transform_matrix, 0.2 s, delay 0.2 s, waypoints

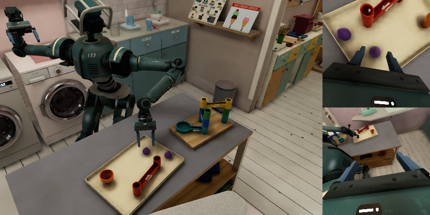R 266 -245 473, 41 73 -55, 89 -46 5, 110. L 338 502 63, 50 28 -82, 50 -87 0, 61. Base. Camera 1092 899 889, -76 -32 -57, -39 92 1
right matrix: 0.220 0.886 0.408 0.266 0.511 -0.461 0.726 -0.245 0.831 0.048 -0.554 0.473; gripper: 0.110
left matrix: 0.710 0.498 0.498 0.338 0.409 -0.867 0.284 0.502 0.573 0.002 -0.819 0.063; gripper: 0.061
base: 0.000 0.000 0.000

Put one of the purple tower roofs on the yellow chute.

right matrix: 0.220 0.886 0.407 0.266 0.511 -0.460 0.726 -0.246 0.831 0.048 -0.554 0.474
left matrix: 0.705 0.506 0.496 0.346 0.416 -0.863 0.288 0.507 0.574 0.003 -0.819 0.028; gripper: 0.021
